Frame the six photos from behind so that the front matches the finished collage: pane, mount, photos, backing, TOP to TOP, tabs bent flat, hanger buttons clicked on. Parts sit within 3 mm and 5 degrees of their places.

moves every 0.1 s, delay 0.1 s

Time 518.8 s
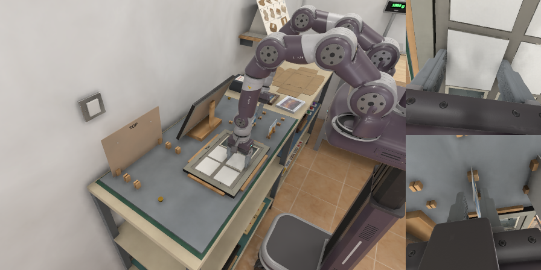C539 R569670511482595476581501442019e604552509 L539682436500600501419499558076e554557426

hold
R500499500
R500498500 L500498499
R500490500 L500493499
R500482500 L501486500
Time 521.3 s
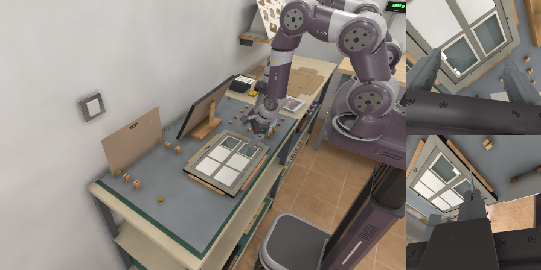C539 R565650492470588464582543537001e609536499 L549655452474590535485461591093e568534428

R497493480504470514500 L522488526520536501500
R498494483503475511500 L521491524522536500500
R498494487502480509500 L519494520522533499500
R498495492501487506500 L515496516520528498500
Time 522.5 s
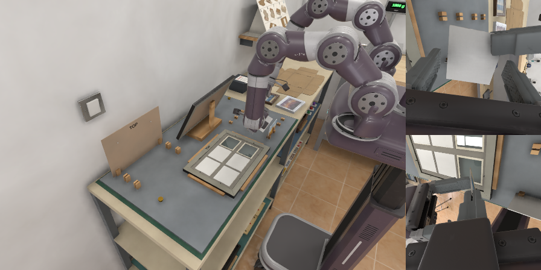C539 R563646481471584453534555577001e609537494 L567652474535553577552421531093e553553425

hold
L501499499
hold
L501499500500500500481
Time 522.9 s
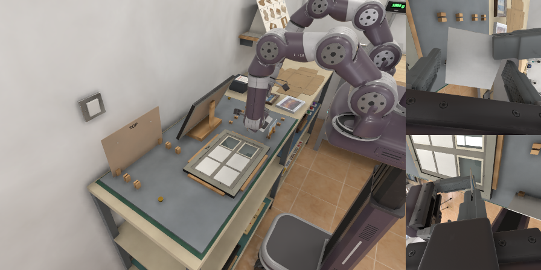C539 R563646481471584453534555577001e609537494 L567653475534553577552421532093e553554426

hold
hold
L501499499
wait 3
R501499500500500501540
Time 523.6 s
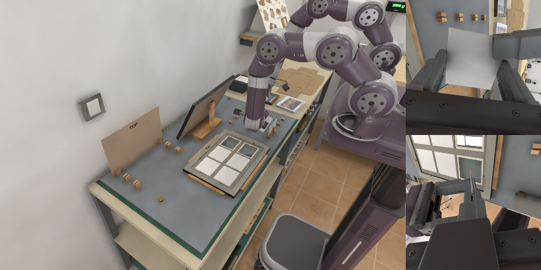C539 R563646481471584453534555577001e609537494 L567653475534554577552421532076e553554426

R501499500500500501540
R501499500500500500540
R501499499500500500525
hold
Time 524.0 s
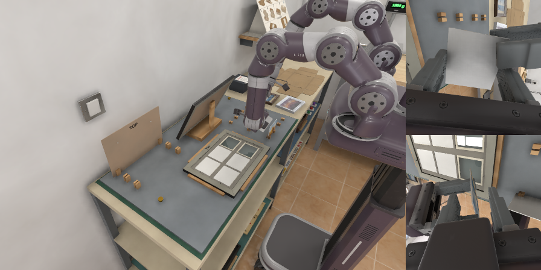C539 R563646481471583453534555577059e609537494 L567653475534553577552421532076e553554426

hold
R502498500
R505493503
R508488507500501499500
R512485509500505498500
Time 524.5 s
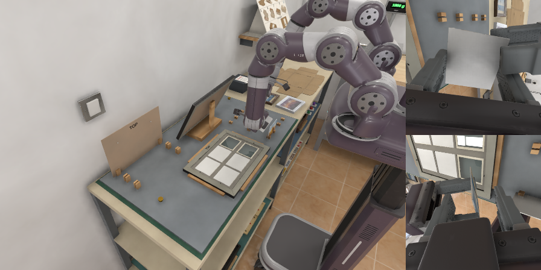C539 R563645481471583453534555577062e610535494 L567653475534553577552421532076e553554426

R517486508499510496500
R520491507497517494500 L500499499498497501500
R522497505496524491500 L498499497496494501500
R524502502496530489500 L496498496494489501500
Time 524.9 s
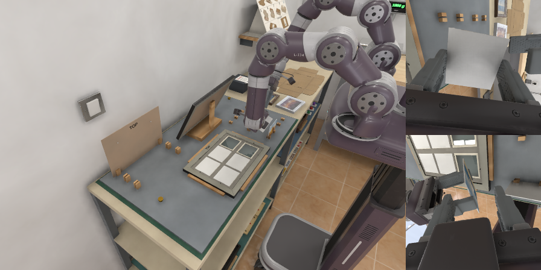C539 R570640485468584456548554569062e615529496 L567653475533554577552421533076e553553426

R525507501495534487500 L493498495490483500500
R525510499494537486500 L489500493485477500500
R524512498495538486500 L486501492482473499500
R523514498495538486500 L480504491478468498500
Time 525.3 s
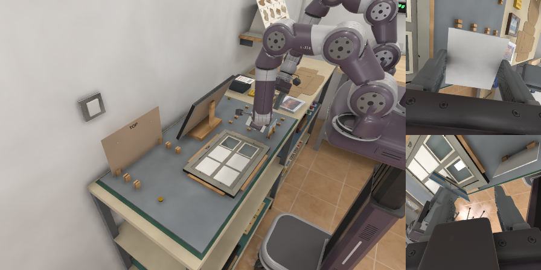C539 R580643486465587466584546530062e620527494 L563653473514566574541428556076e558546428

R522516498495537486500 L476506490476464497500
R519516497495535486500 L472508492478462496500
R516514497495533487500e491506495 L470510495482462496500
R512512498496527490500e490506498 L471512498487465495500
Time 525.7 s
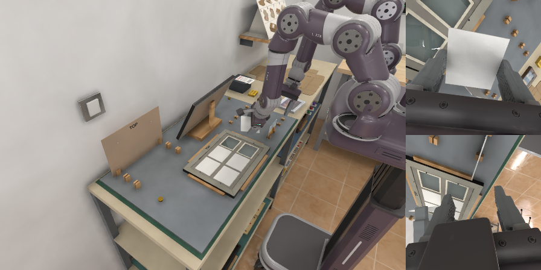C539 R589650485468592478593527476062e620529491 L553656470486586549500451587076e569538434

R508510498498521492500 L473514499491468494500
R504506499499514495500 L475517501491470489500
R502503499499508497500 L478519501490471483500
L483519500489474483500
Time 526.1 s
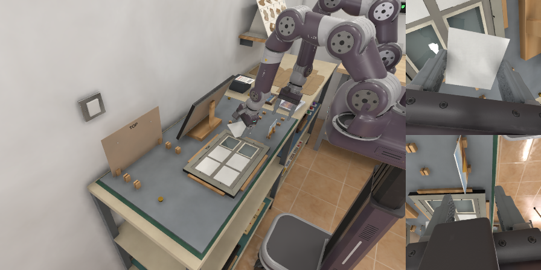C539 R592654484473595483582513445062e616531490 L541662470479595523452469582076e568542439

R501500499500501500500 L487517499489478486500
R501499499 L491514499491483490500
L495512499495488493500
L498512499497493497500
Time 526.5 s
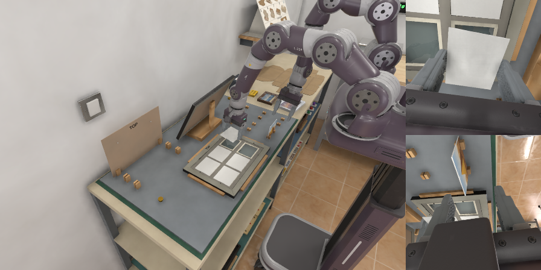C539 R592655484473595483580512442062e616531490 L535670470496600504423495563076e562553442

L499511499498497499500
L500506499
L500501500
hold
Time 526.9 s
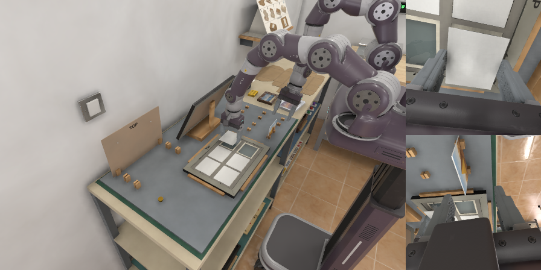C539 R592655484473595483580512442062e616531490 L534675470500600500419500558076e560559443

hold
R501504506499500498460 L502504500
R501508514498500497500 L503509500
R501513523496500496500 L502511501
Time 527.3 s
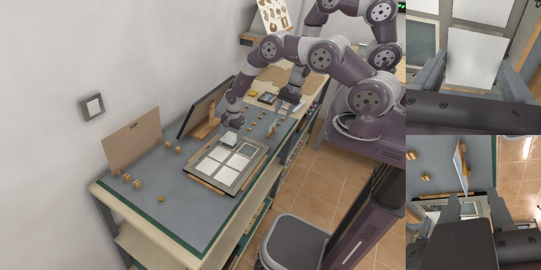C539 R592656486475595482581510442028e615532491 L534676470499600500419499558076e560559443

R501517527496500495500 L501510501
R500521519497501495500 L501508501
R499523508499501497500 L501506500
R498521500500500499500
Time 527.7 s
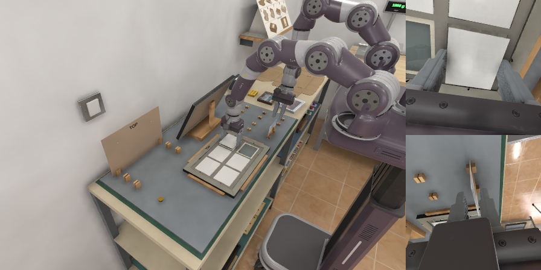C539 R592664496482595477581501441022e610539503 L534681471499600500419499558076e560564444

R498516496 L501499498
R499508496
hold
hold
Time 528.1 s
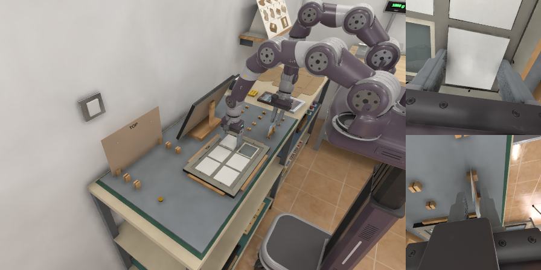C539 R591670495482596477581501441022e607546504 L534681470499600500419499558076e560564444

hold
hold
R501500499
L501499498500499500500
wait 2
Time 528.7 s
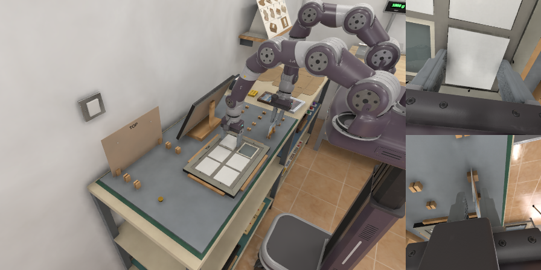C539 R591671495482596477581501441022e608546504 L534681470499600500418499558076e560564444

hold
R501499499500500500478 L500499500500500500505
hold
hold
L501499499
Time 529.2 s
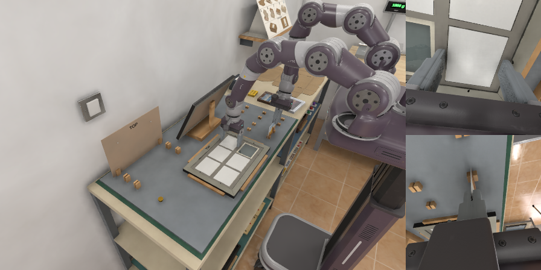C539 R591670495482596477581501441001e607546504 L534681470499600500418499558081e560564444

R500495500 L501496499
R500486500 L501489499
R500480500 L501484499
R500478500 L501483499
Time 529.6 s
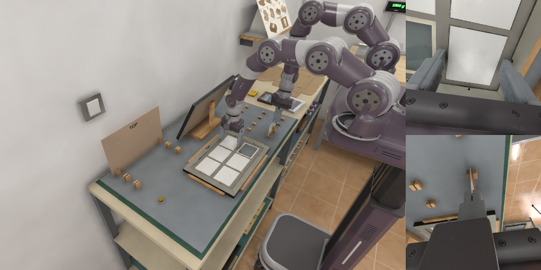C539 R591668495483596476581500441001e608544504 L534679470499600500418499558081e560562444

R501483499 L501487500
R501492499
L501498499
L500499499
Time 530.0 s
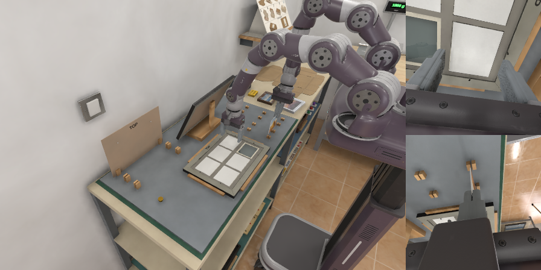C539 R591661495482596477581501441001e610537503 L534674470499600500418499558081e561558443

hold
hold
hold
R502499498 L502499499
